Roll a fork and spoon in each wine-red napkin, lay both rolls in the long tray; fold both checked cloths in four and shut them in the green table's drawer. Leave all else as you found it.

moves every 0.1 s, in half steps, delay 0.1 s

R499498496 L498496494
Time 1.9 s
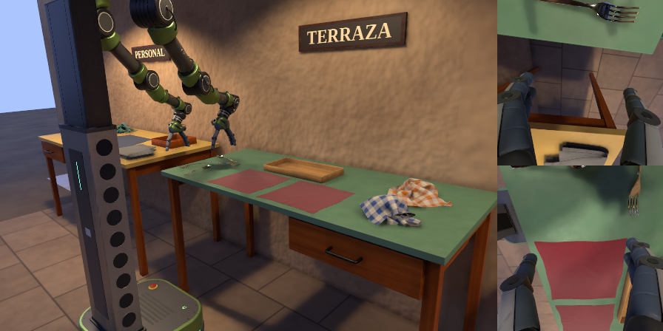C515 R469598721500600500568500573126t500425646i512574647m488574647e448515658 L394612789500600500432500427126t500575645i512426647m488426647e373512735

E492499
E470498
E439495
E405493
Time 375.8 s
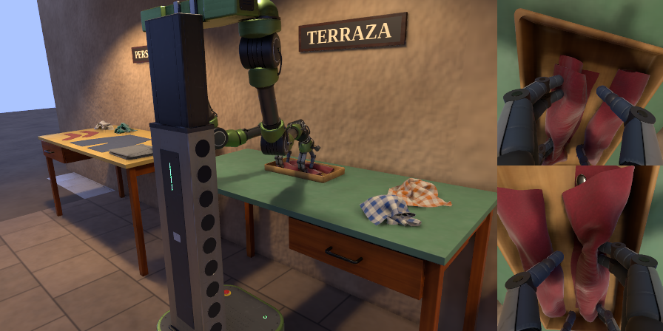C515 R577628705506600506430508429048t500467645i512533646m488532647e530574609 L550628732505600507560492579048t500533645i512468646m488468646e463577669

R506496506 L506496506503500497500
R504498504 L504496504
R506496503 L504496504
R504496504 L504496504
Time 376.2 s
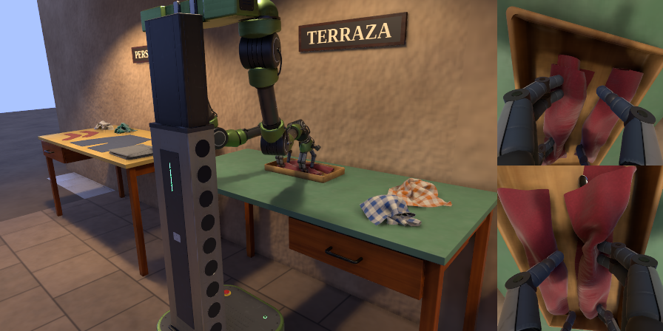C515 R578628706507599507430510429048t500467645i512533646m488532647e530574609 L551628733506599508560490579048t500533645i512468646m488468646e463577669

R506496506 L504496504
R506496506 L504496504
R506496506 L504496504
R504496504 L506496506
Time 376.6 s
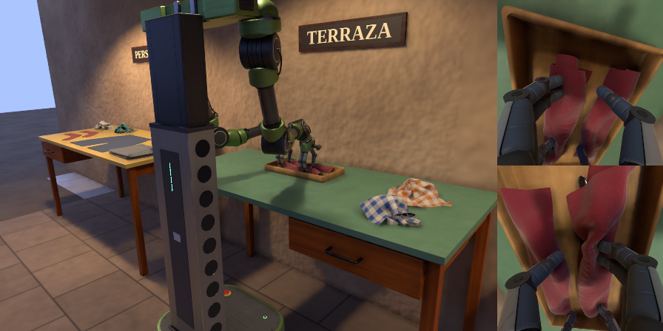C515 R579627707508599507430511429048t500467645i512533646m488532647e530574610 L552627734506599508560490579048t500533645i512468646m488468646e464577669

R503496503 L504496504
hold
R501498499 L500498500
hold
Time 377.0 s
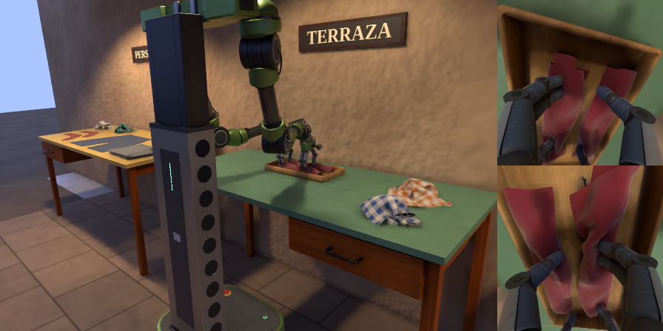C515 R580627708507599507430511429048t500467645i512533646m488532647e531573611 L552627735506599508560489579048t500533645i512468646m488468646e465577670

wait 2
R500498500
R501498501 L501496499
R504496504 L501494499
R507494507 L501490501
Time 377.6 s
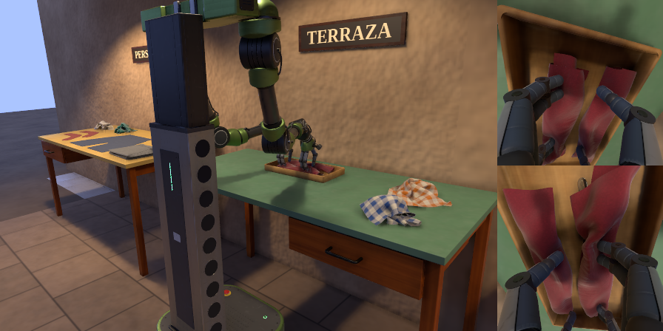C515 R580627708507599507430511429048t500467645i512533646m488532647e531573611 L552627735506599508560489579048t500533645i512468646m488468646e465577670

R509490508 L501486501
R509484508 L503480503
R507472507 L501472501
R506460503 L500462500
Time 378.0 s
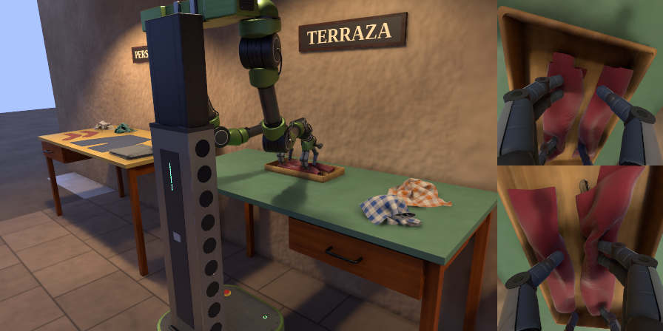C515 R582626709507599507430511429048t500467645i512533646m488532647e532572613 L553625735506599508560489579048t500533645i512468646m488468646e466576671

R507450496 L497454497
R508448486499500501500 L494452494499502501500
R512452470497502503500 L490454490497502503500
R516460457496502504500 L486460486496502504500
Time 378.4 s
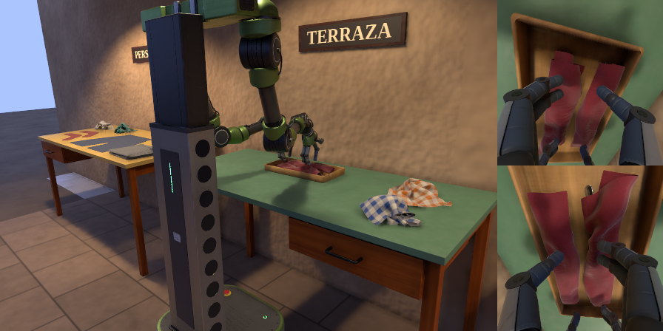C515 R583619709507599507430511429048t500467645i512533646m488532647e533572613 L553619735506599508560490579048t500533645i512468646m488468646e466576671

R522466446496504504500 L483466483496502504500
R525468440496504504500 L481468482496502504500
R523470439496504504500 L480470480494502503500
R523470439494504506500 L479470482494502503500
